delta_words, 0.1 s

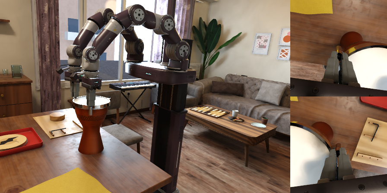R -350 285 1060, 0 100 -1, -91 0 42, 8. L -233 284 926, 0 100 1, -66 -1 75, 9. Base. Camera 575, 2 24 97, 100 -8 0

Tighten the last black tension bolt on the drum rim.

R away 1 tipaway 0 close 8 L near 1 tipaway 0 close 9 B500500500
